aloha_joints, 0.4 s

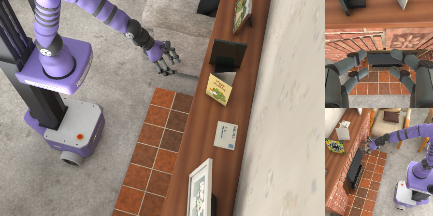R joints -7 10 -5 116 -4 11 96, 623 24 1091, 68 1 -73, 1 -100 0, 40, tips 19 -28 147, 18 28 146, -18 28 146, -18 -28 146. Torso joints 534. Camera 799 -803 2273, -12 46 -88, 96 27 1
[-0.126, 0.182, -0.079, 2.022, -0.066, 0.190, 1.677, 0.32, 0.019, -0.028, 0.147, 0.018, 0.028, 0.146, -0.018, 0.028, 0.146, -0.018, -0.028, 0.146, 0.534]

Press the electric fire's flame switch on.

[0.011, 0.375, -0.015, 2.157, -0.031, -0.147, 1.601, 0.32, 0.019, -0.028, 0.147, 0.018, 0.028, 0.146, -0.018, 0.028, 0.146, -0.018, -0.028, 0.146, 0.534]
